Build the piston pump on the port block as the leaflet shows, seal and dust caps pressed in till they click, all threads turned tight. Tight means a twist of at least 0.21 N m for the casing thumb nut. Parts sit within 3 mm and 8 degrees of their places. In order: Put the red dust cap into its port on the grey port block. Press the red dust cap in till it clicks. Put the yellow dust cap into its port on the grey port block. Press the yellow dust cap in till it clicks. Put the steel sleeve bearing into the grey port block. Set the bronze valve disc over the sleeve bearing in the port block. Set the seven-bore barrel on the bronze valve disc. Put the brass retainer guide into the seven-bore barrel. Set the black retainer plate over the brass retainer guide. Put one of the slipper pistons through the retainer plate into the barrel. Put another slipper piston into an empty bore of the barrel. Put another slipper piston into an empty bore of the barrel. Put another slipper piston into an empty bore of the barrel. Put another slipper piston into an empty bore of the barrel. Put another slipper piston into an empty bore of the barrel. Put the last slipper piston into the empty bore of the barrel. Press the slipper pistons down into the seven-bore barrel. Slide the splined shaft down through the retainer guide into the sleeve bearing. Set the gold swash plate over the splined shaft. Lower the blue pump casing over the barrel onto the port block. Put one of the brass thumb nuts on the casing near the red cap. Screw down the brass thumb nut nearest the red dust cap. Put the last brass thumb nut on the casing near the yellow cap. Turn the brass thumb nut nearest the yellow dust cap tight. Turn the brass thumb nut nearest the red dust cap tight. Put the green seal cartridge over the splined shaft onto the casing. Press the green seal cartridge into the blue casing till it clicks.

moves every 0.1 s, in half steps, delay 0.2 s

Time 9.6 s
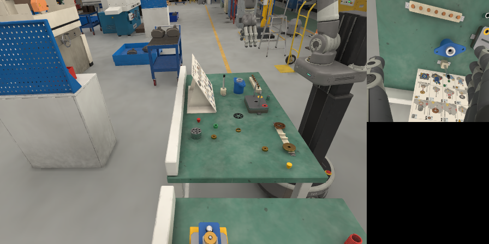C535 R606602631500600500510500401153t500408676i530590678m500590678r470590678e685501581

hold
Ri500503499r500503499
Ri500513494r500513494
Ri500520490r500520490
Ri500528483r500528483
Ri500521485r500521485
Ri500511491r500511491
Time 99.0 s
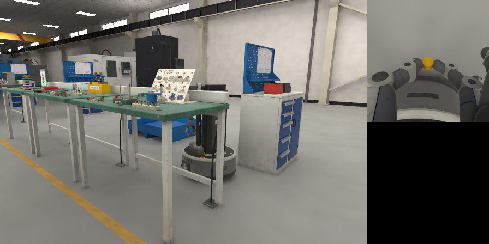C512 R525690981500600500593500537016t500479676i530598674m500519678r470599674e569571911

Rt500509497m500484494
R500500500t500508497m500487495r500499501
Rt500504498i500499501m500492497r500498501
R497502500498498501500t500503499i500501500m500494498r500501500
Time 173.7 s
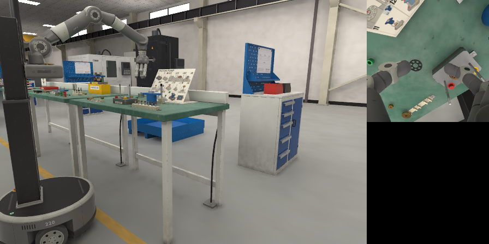C512 R419508729499600501501501400057t500459665i530625657m500539667r470621660e350405667

B552503571
R500500500 B551503570
B548503567
B542503559
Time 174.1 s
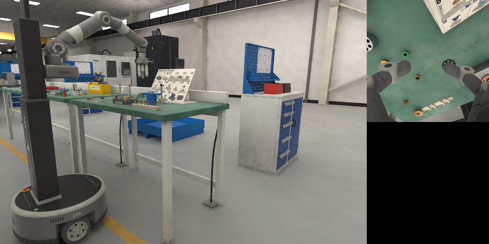C512 R410508772499600500522500402057t500459665i530625657m500539667r470621660e356405697

B535502548
B526501534
R503498495 B516501521
hold
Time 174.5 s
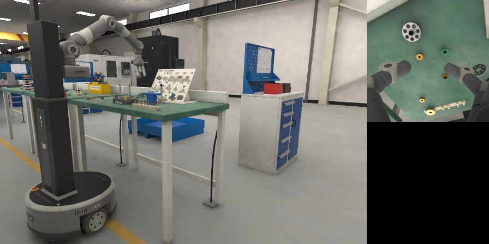C512 R394508807500600500540500408057t500459665i530625657m500539667r470621660e355405723

R502498496
hold
R502500499
hold
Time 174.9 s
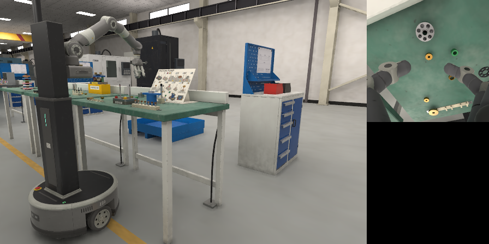C512 R391508813500600500543500410057t500459665i530625657m500539667r470621660e355405728

hold
hold
hold
R501504502t500500501m500501501 B500500500
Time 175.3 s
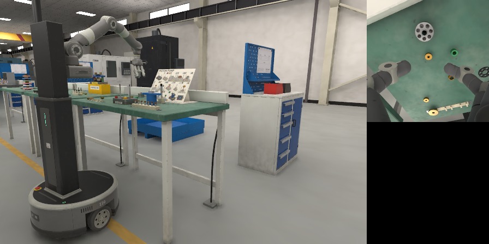C512 R391508813499600500543500410057t500459665i530625657m500539667r470621660e355405728

R505528509t500493511m500508511
R510560518
R515590527m500505508
R517600530
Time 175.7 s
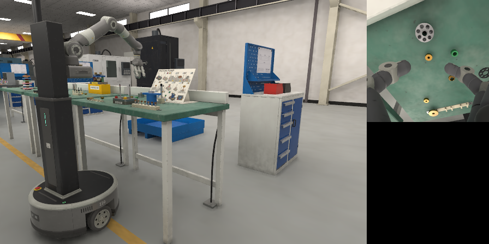C512 R392510814500600500543500410062t500457667i530625657m500542670r470621660e356407729

R516590526
R513568518
R506536510
R503510503
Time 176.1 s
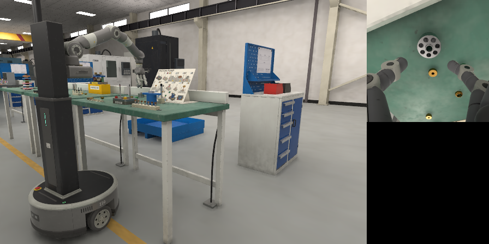C512 R395530820499600499543500410074t500450676i530625657m500547678r470621660e359422737

R500500500
hold
R500502500
R503518495
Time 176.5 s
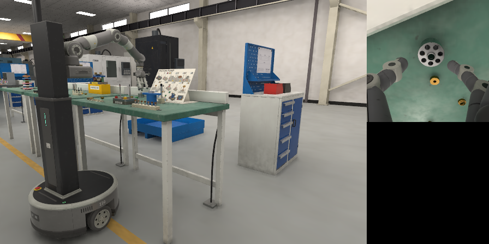C512 R396535821499600500543500410073t500451676i530625657m500547678r470621660e359426739

R507536489
R508550491502502499500e514520501
R505552496e514526504
R500546497
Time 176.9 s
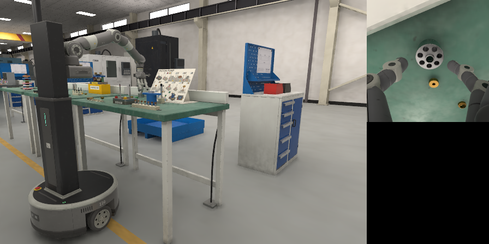C512 R397539820499600500543500410073t500451676i530625657m500547678r470621660e360427739

R502534499
R500518500
hold
hold
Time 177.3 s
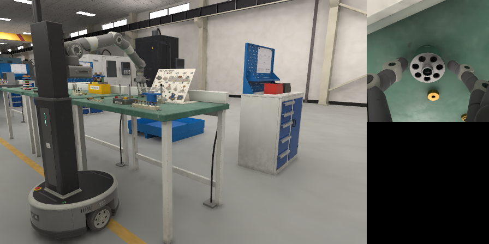C512 R397549819500600500542500409073t500451676i530625657m500547678r470621660e362433740

hold
Rt500504494m500495494r500503497
Rt500505493m500494493
Rt500505493m500495493
Rt500505492m500496492
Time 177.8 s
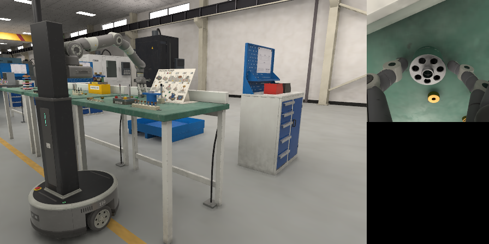C512 R397549820500600501542500409070t500452675i530625657m500545677r470621660e362433740

Rt500504493m500496493
Rm500500498
Rt500507501i500498501m500488499r500503498
Rt500516501i500495504m500474494r500499501
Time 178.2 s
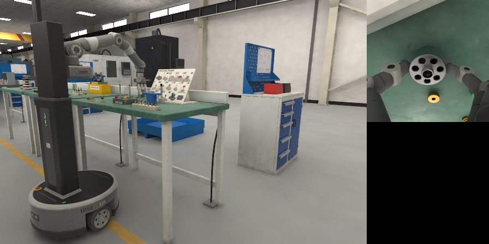C512 R397549820500600501542500409057t500459665i530625657m500539667r470620661e362433740

Rt500523497i500492507m500463486r500495504
Rt500523495i500493506r500492506
R500500500t500524490i500494504m500465482r500492506
R500488500i500495504r500492506
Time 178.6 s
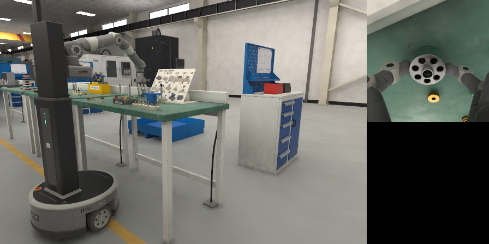C512 R397549820500600501542501409053t500460667i530616664m500537667r470620662e362433740

R500474497i500497502r500492505
R500454494499498498500
R500440487499496498500
R498432476500494500500i500498501m500466483r500494503
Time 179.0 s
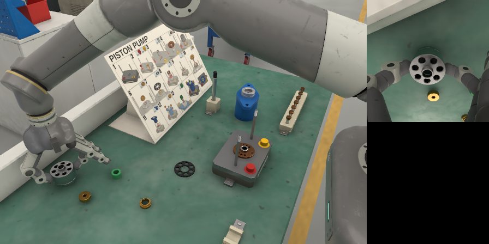C537 R418643387499600500581501558053t500461667i530608670m500536667r470610669e504527367

R537430505500490500500r500493504
R547434506500486500500i500497502r500493504
R552442507499482498500i500496502r500495502
R557450507499478498500e548444517
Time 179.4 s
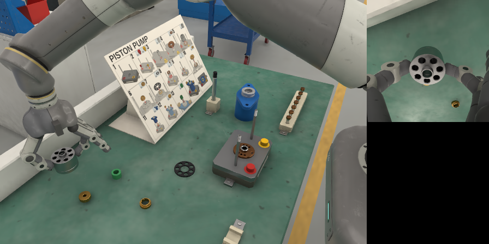C537 R423630387499600501578500562053t500460667i530607671m500536667r470602673e509515366

R561454507499474498500i500498501r500498501
R565456509499470498500i500497501r500498501
R565458509499468498500
R567464508499466498500
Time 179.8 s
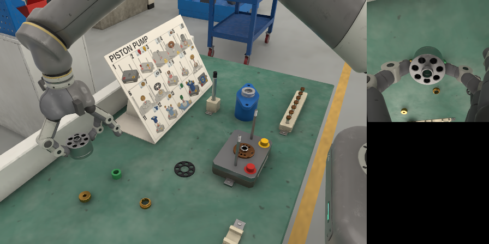C537 R436620389499600500567500574053t500460667i530603673m500536667r470597675e520502369

R569466509499464498500t500524489i500496502m500466484r500499500
R571468508500462500500
R571470508500460500500i500496502
R570472507499458498500
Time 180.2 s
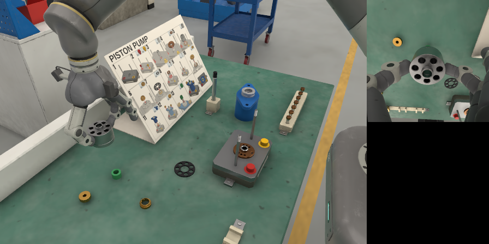C537 R450612391500600500545500589053t500460667i530599674m500536667r470595676e532491371

R569474509499458498500
R570476511499458498500e556470505
R572476510499456498500
R574478509499454498500
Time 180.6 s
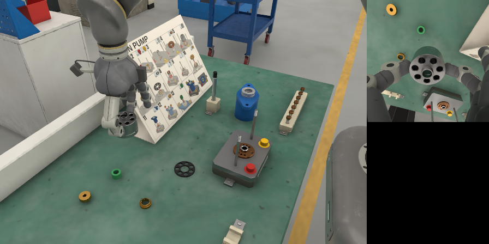C537 R466607393499600500515500599053t500460667i530596676m500536667r470595676e545482370

R573480507499454498500
R571480508500456500500
R572482510500456500500
R574484509499458498500
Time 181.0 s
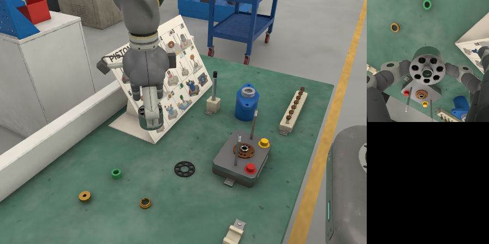C537 R482603395500600500480500598053t500460667i530596676m500536667r470595676e557475369

R574484509499458498500
R574486509499458498500
R574486509499460498500
R574488509499464498500
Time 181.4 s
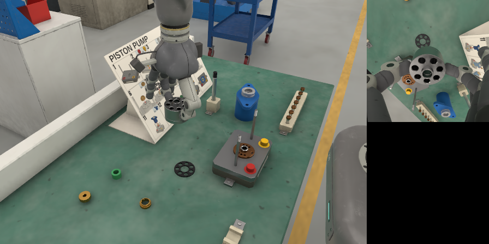C537 R498600398499600500449500586053t500461667i530596676m500536667r470595676e569470365

R573490512500466500500
R572492510500468500500e533488470
R574492509499470498500
R575494511499474498500
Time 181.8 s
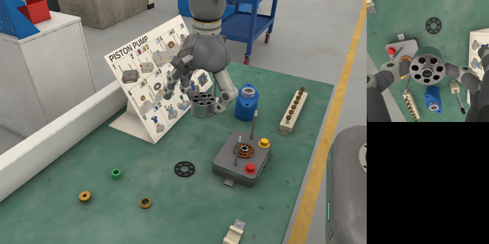C537 R514598400499600500426500568053t500461667i530596676m500536667r470595676e577466357

R574498509499478498500
R570502507
R564504508502496499500
R547510506
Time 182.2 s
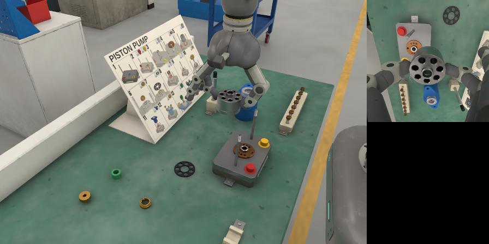C537 R530598402500600499414500551053t500461667i530596676m500536667r470595676e582463350

R530514504
R513508502
hold
hold
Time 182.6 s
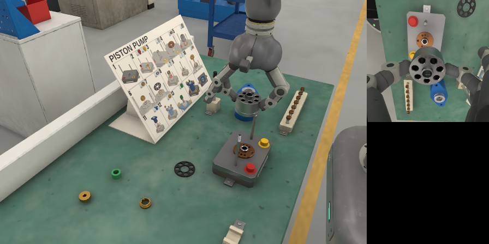C537 R541601404500600500413500550053t500461667i530596676m500536667r470595676e584463347

hold
hold
R500510500
R501528497
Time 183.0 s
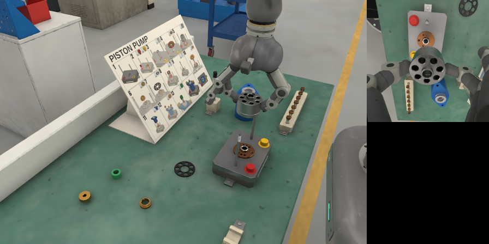C537 R541601403500600500413500550053t500461667i530596676m500536667r470595676e584463348

R501542497
R499552498500502500500
R498560497
R500562496
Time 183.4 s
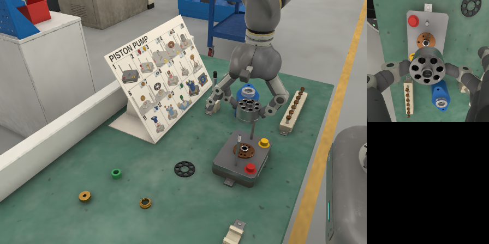C537 R541608403500600500413500550053t500461667i530596676m500536667r470595676e584464354

R501558497
R501552497
R499540498
R499528498i500499500m500466485
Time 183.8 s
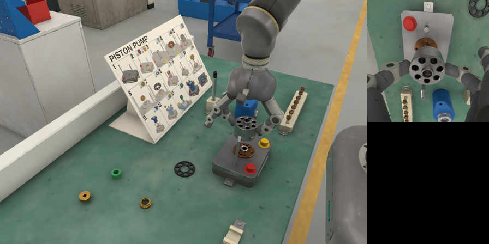C537 R541622403500600499414501550053t500461667i530596676m500536667r470595676e582469368

R501512497
R502500499
hold
hold
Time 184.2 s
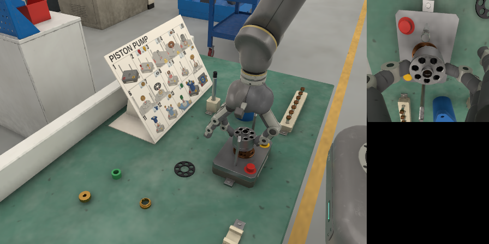C537 R541629402500600500414500550053t500461667i530595676m500536667r470595676e578473375

R503504494500502500500
R506514490500504500500e500508512
R505518493e496512518
R502516499e493510516
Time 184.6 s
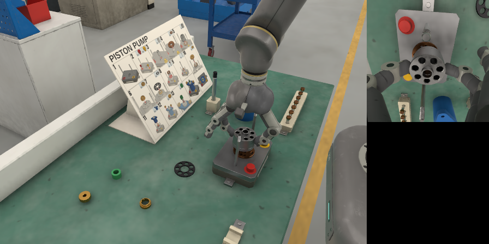C537 R542630402500600500414500551053t500461667i530595676m500536667r470595676e578473375

Re494506506
hold
R502498499
hold
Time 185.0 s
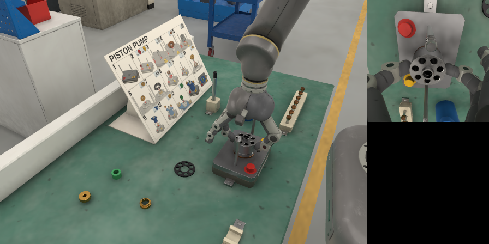C537 R542633401500600500415501552053t500461666i530595676m500537667r470595676e577475378

R499502498t500519492m500474490
R499500498t500506498m500490498
Rt500499502m500500502
Rt500499503m500501504
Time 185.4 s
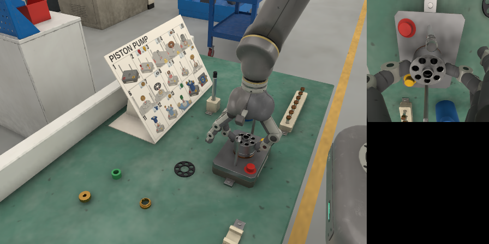C537 R542634401500600500415500552053t500461666i530595676m500537667r470595676e577475378

Rt500498506m500502506
hold
Rm500500503
Rt500500501i500506497m500500501r500505497
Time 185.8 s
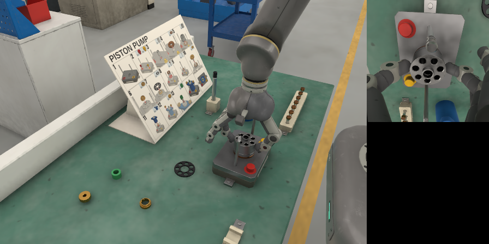C537 R542633401500600500415500552059t500458669i530595676m500540671r470595676e577475378

Rt500499499i500514492m500501500r500514493
Ri500514493
Ri500511494r500511494
Rt500499500i500511493m500502500r500512492
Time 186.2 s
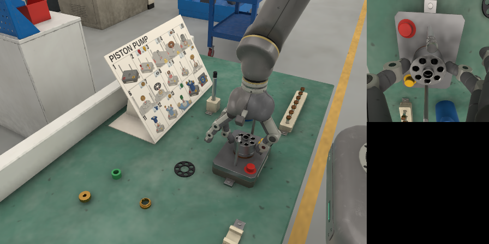C537 R542634401500600500415500552061t500456673i530600673m500541674r470600673e577475378

R500494500t500499500i500512491r500513491
R500474500i500511491r500511491
R500448500t500499500i500508494m500501500r500507494
R494422497i500505496r500503497
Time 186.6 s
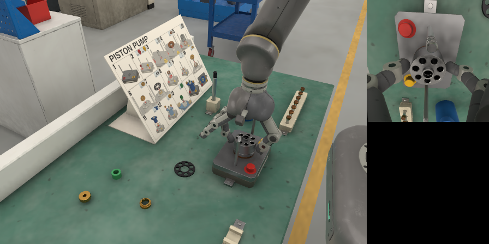C537 R542633401500600500414500552063t500456672i530616664m500542674r470616664e577475377

R481406490500498500500m500501500r500503497
R455410477498494501500
R432426465497488499500i500502498
R415452458497484499500r500503497
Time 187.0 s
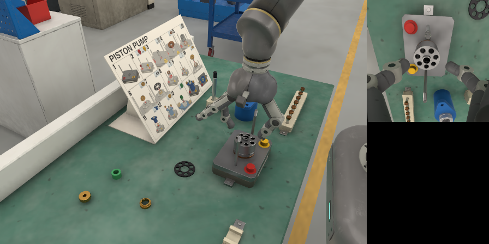C537 R540617400500600501414500551065t500455672i530623658m500543674r470619662e583467363

R405474453498482501500r500503497
R400494448498478501500r500503497
R400508448500476500500
R401522450500476500500r500505496
